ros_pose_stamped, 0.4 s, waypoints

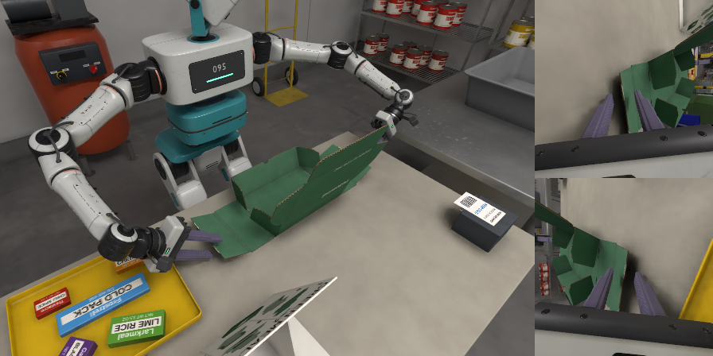R 505 -292 41, 4 76 -65, -1 -65 -76, 43. L 516 339 41, 2 -76 -65, -1 -65 76, 43. Base. Camera 999 -524 734, -58 49 -65, 64 76 1
right_pose: {position: {x: 0.5050, y: -0.2916, z: 0.0409}, orientation: {x: -0.908, y: 0.014, z: -0.017, w: 0.419}}
right_gripper: {position: 0.0431}
left_pose: {position: {x: 0.5164, y: 0.3387, z: 0.0407}, orientation: {x: 0.907, y: 0.000, z: 0.013, w: 0.421}}
left_gripper: {position: 0.0430}
base: {forward: 0.0000, left: 0.0000, turn_left: 0.000}

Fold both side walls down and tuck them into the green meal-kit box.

right_pose: {position: {x: 0.5039, y: -0.2661, z: 0.0397}, orientation: {x: -0.883, y: 0.034, z: -0.058, w: 0.464}}
right_gripper: {position: 0.0299}
left_pose: {position: {x: 0.5148, y: 0.3144, z: 0.0393}, orientation: {x: 0.885, y: 0.021, z: 0.051, w: 0.463}}
left_gripper: {position: 0.0300}
base: {forward: 0.0001, left: 0.0000, turn_left: 0.000}
